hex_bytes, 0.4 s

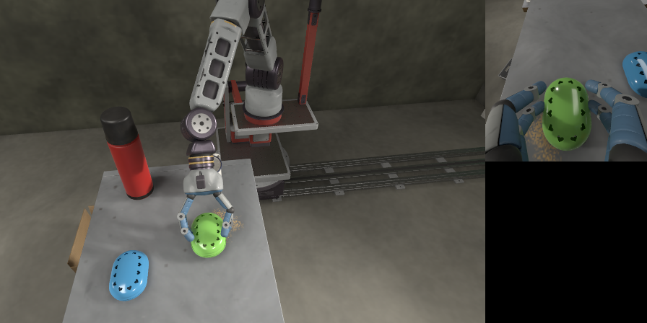R -88 638 443, 8 73 -68, -99 0 -12, 60, tips 18 -38 146, 18 38 147, -18 43 147, -18 -43 146. Base. Camera 685, -1 68 73, 100 1 0

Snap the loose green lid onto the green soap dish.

7DF7F681680C85B80985C8008008008008008008007CC7E68008357E6800800800
